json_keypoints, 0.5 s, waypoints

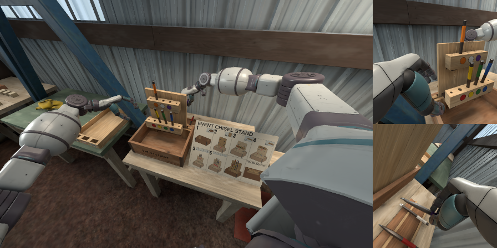R 789 -463 188, 17 -3 -99, 71 70 10, 8, tips 21 44 153, 30 72 154, 6 72 155. L 810 -77 258, -30 -56 -77, -53 77 -36, 69, tips 21 -13 153, 30 -102 154, 6 -103 154. Base. Head -32 44. Camera 122 -44 735, 61 -38 -69, -53 -85 0
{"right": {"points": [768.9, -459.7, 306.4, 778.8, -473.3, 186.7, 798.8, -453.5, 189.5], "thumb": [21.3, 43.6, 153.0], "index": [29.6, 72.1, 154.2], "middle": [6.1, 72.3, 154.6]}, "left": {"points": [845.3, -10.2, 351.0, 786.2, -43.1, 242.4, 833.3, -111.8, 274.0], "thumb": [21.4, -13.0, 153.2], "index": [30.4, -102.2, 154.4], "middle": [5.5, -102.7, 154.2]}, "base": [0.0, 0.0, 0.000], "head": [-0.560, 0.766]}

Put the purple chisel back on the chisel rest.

{"right": {"points": [785.3, -474.0, 191.0, 782.8, -472.4, 70.6, 797.8, -459.3, 72.1], "thumb": [21.2, 52.0, 150.3], "index": [29.5, 67.4, 152.5], "middle": [5.6, 68.1, 153.2]}, "left": {"points": [845.1, -10.1, 351.6, 786.0, -43.0, 242.9, 833.1, -111.7, 274.7], "thumb": [21.2, -12.7, 153.2], "index": [30.3, -102.3, 154.4], "middle": [5.6, -103.3, 154.3]}, "base": [0.1, 0.0, 0.000]}
